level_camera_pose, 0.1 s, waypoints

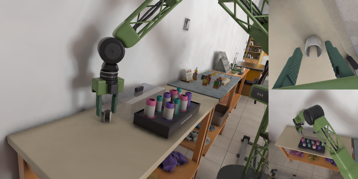R -75 298 628, 0 100 0, 78 0 63, 54. Base. Camera 332, 3 29 96, 99 -11 0
R481575407500600500578500563054 B500500500

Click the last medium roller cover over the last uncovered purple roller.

R481578407 B500501500
